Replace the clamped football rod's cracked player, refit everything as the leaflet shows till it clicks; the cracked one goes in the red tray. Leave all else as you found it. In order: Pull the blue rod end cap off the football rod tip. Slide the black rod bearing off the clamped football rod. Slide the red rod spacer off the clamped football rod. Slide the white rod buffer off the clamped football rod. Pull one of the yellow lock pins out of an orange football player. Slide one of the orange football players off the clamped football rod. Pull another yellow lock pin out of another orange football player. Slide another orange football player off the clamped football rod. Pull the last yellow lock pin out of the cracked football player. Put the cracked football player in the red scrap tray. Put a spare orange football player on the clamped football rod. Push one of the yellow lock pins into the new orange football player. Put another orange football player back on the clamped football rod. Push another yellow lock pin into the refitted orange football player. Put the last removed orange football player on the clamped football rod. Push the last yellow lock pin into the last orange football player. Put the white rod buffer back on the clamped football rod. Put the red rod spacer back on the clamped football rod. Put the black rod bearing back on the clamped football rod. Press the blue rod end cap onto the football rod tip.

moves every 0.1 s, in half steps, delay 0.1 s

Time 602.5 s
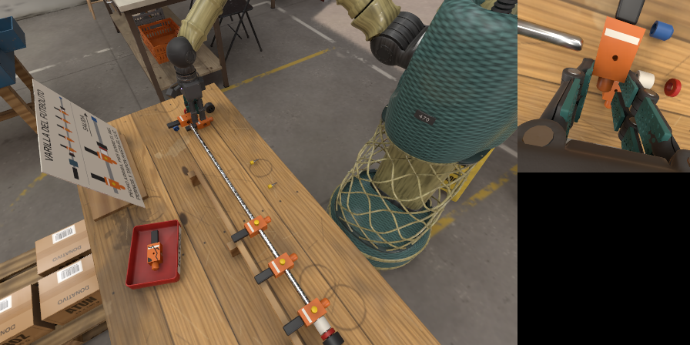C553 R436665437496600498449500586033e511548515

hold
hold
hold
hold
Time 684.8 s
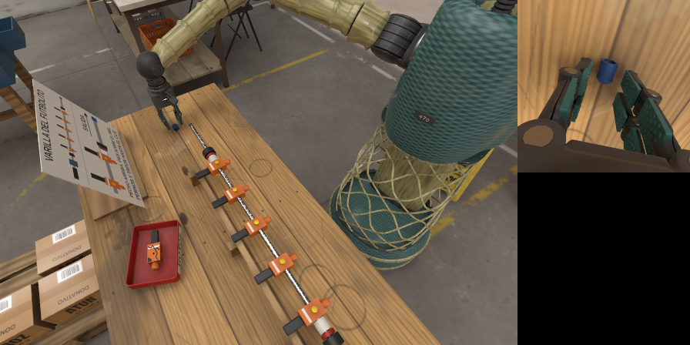C553 R408680445500600500414500448038e495590522

hold
R503502500
R503498500500500500463
hold
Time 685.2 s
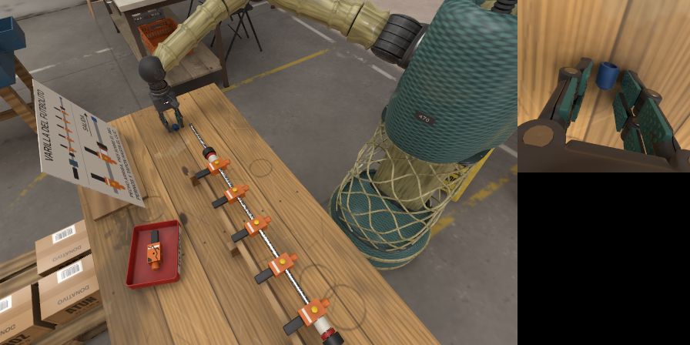C553 R409682446500600500414500448035e495591522

hold
hold
hold
hold
R501484498
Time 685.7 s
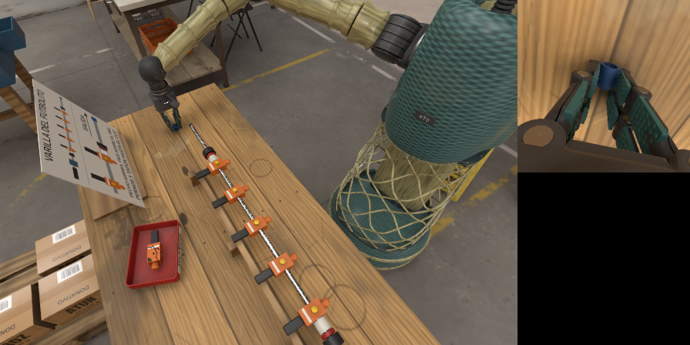C553 R409682446500600500414500448020e495591522

R501468498
R501442498
R501420498
R504402498
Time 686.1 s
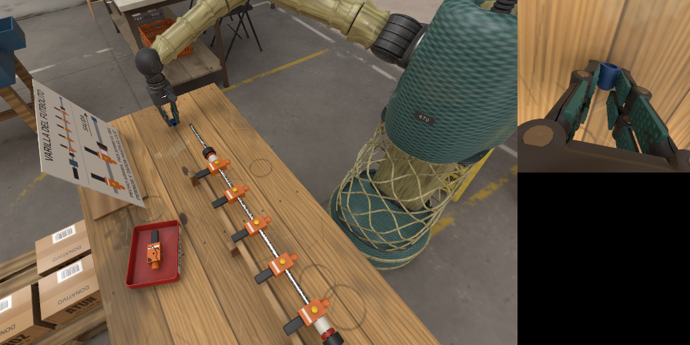C553 R408671446500600500414500448020e496588524

R510400497
R523416492
R538440489
R554474485
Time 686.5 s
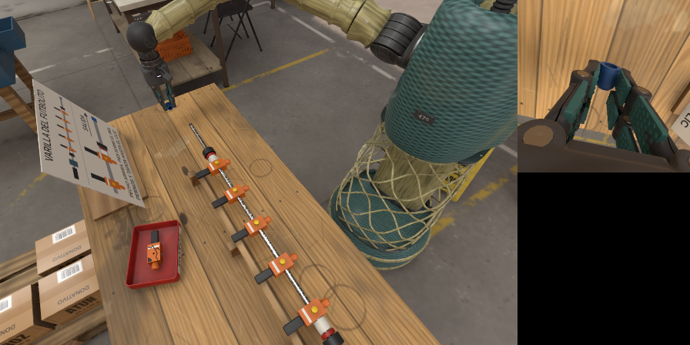C553 R413653444500600500414500448020e499583527

R560504483
R547536488
R527556490
R519558482
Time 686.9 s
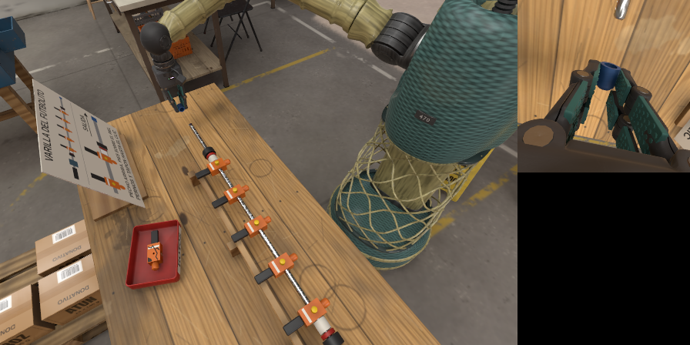C553 R422657441500600500414500448020e501585531

R520542470
R522518467
R520504470
R513498482
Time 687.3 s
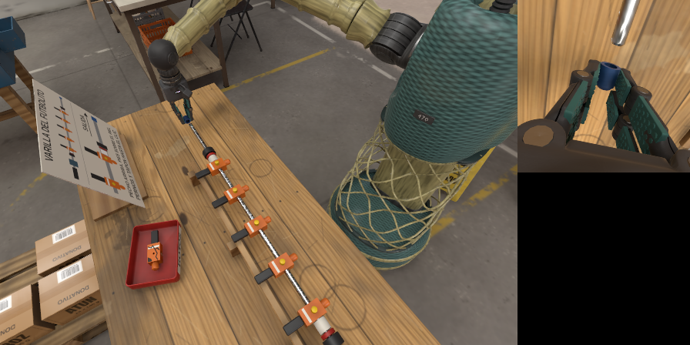C553 R426665435500600500414500448020e499585528

hold
R501498498
hold
hold
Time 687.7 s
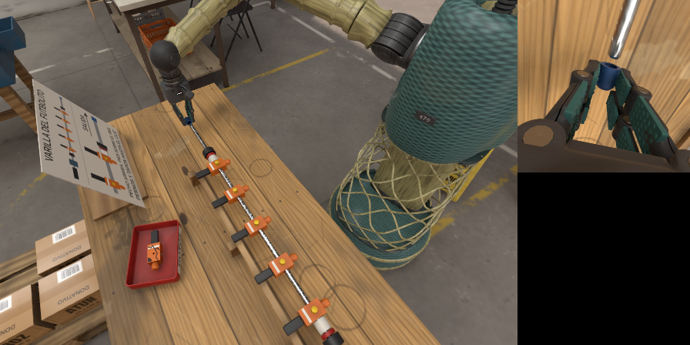C553 R427665434500600500414500448020e499585528

hold
R502498501
R502498501
hold
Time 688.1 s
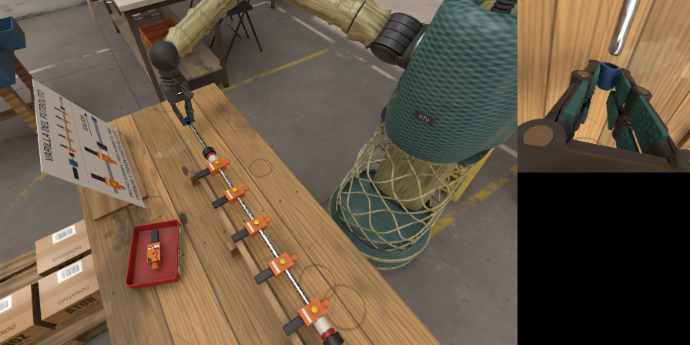C553 R427665435500600500414500448020e499586528

hold
R505500494
R510498487
R514496481
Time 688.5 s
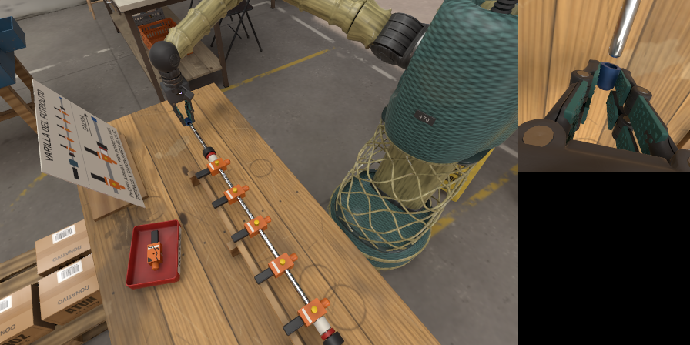C553 R427665434500600500414500448020e499585528

R517496478
R515498476
R513500480498500499500
R509500484
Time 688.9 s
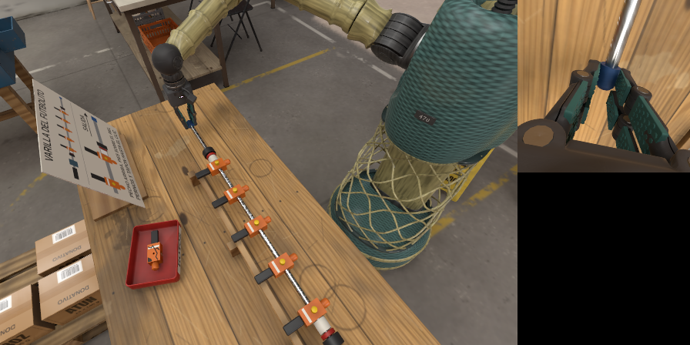C553 R430665429501600500414500448020e498584525

R508500489
R507500490
hold
hold
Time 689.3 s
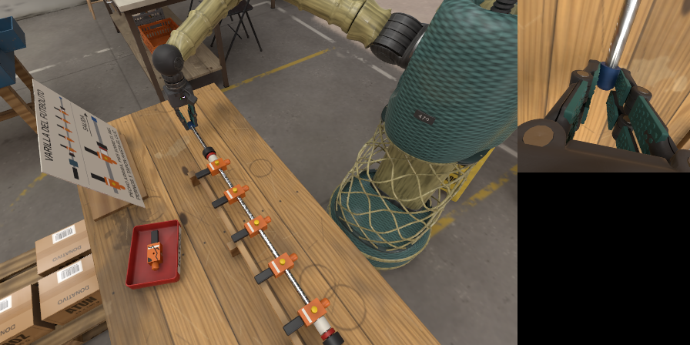C553 R431665429501600500414500449020e498583525

hold
R504500495
R501500498
R500500503
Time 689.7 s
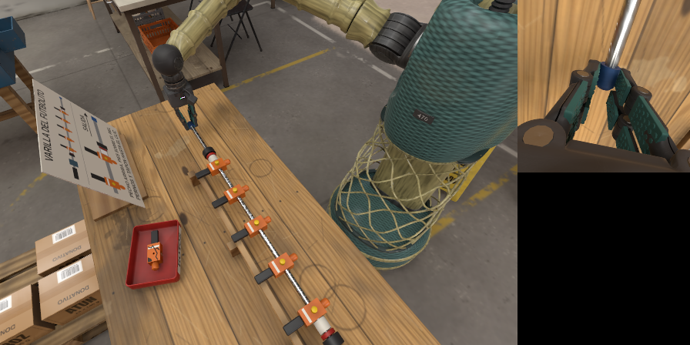C553 R431665429501600500414500448020e498583525

R499500504
hold
hold
R499500502
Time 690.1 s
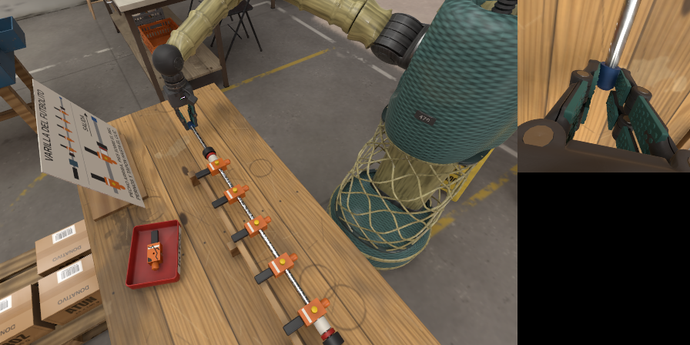C553 R431665429501600499414500448020e498584525

R500500500500500500517
hold
hold
hold
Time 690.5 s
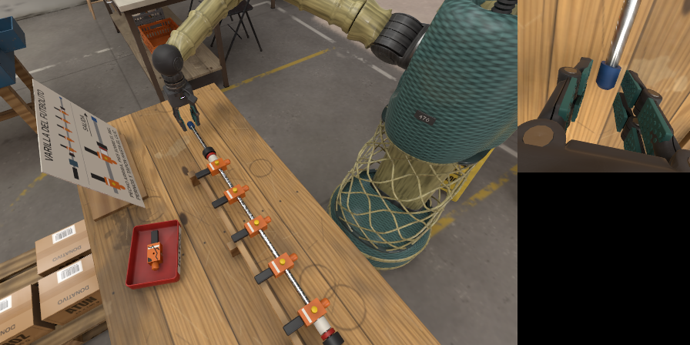C553 R430665429501600499414500449038e498584525

R501496498
R501486498
R503472500
R503448500
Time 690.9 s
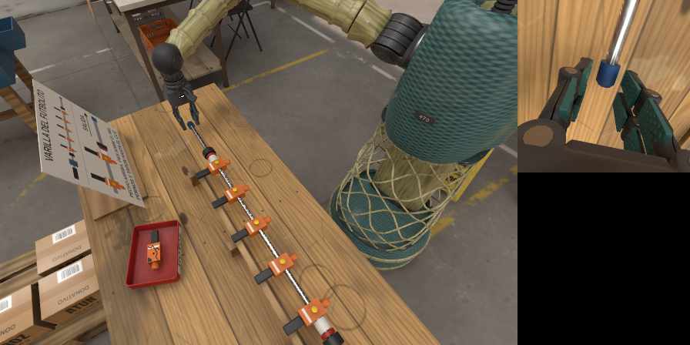C553 R430662429501600499414500448038e499583526

R508428503500500500540
R520418517502500501540
R535420534502500501540
R548430549500500500529
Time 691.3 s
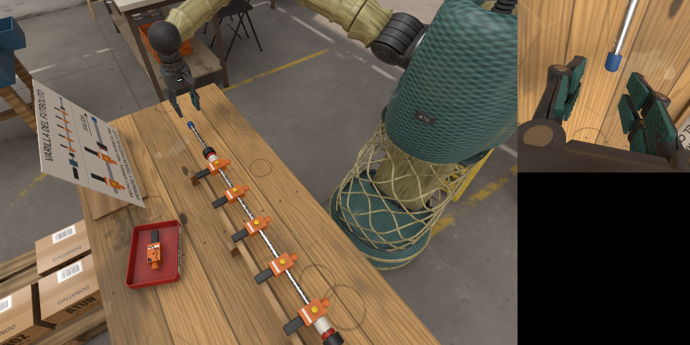C553 R434646433500600499414499449076e503581532

R558442556
R563450560
R563452560
R561454556e525566554
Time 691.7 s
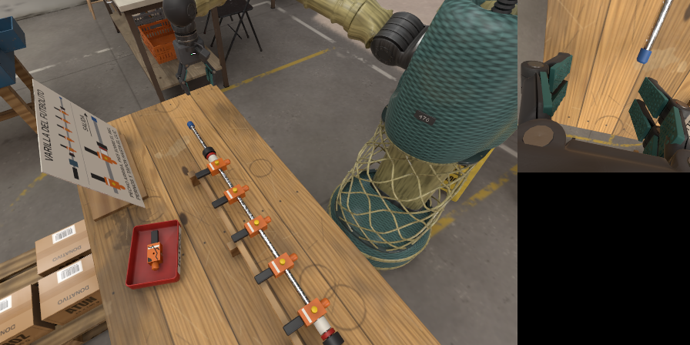C553 R447634445500600498414499448081e510592547

R553460550e517570540
R538472536e511552526
R523484522e504528511
R511492508e500512503
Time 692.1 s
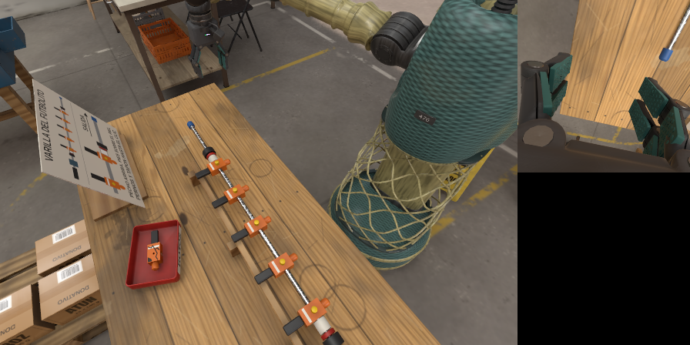C553 R456627453500600498414499448081e513604554

hold
R504498498
hold
hold
